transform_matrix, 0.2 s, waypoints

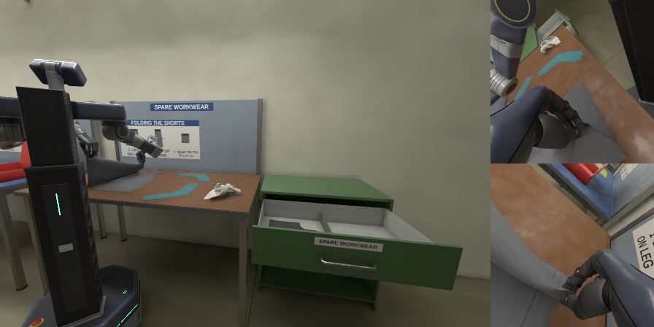R 614 -326 900, 0 0 -100, 64 77 0, 1, tips 17 34 125, 22 51 126, 8 50 126, -12 47 122, -28 49 109. L 281 -37 1024, 0 1 -100, 64 76 1, 0, tips 15 -40 125, 23 -55 126, 5 -54 126, -13 -48 122, -28 -49 109. Base. Camera -1217 -332 1199, 85 -49 -18, -50 -87 1
right matrix: -0.766 0.643 0.001 0.614 0.643 0.766 0.000 -0.326 -0.001 0.001 -1.000 0.900; gripper: 0.001; thumb: 0.017 0.034 0.125; index: 0.022 0.051 0.126; middle: 0.008 0.050 0.126; ring: -0.012 0.047 0.122; little: -0.028 0.049 0.109
left matrix: -0.765 0.644 -0.001 0.281 0.644 0.765 0.012 -0.037 0.009 0.008 -1.000 1.024; gripper: 0.000; thumb: 0.015 -0.040 0.125; index: 0.023 -0.055 0.126; middle: 0.005 -0.054 0.126; ring: -0.013 -0.048 0.122; little: -0.028 -0.049 0.109
base: 0.000 0.000 0.000

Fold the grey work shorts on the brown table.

right matrix: -0.762 0.648 -0.004 0.616 0.648 0.762 0.001 -0.322 0.004 -0.002 -1.000 0.899; gripper: 0.000; thumb: 0.020 0.073 0.105; index: 0.018 0.028 0.115; middle: 0.005 0.037 0.120; little: -0.028 0.048 0.109
left matrix: -0.766 0.643 0.008 0.284 0.643 0.766 0.005 -0.033 -0.003 0.009 -1.000 1.024; gripper: 0.001; thumb: 0.020 -0.080 0.103; index: 0.019 -0.033 0.116; middle: 0.005 -0.041 0.119; ring: -0.012 -0.048 0.121
base: -0.021 -0.023 0.000
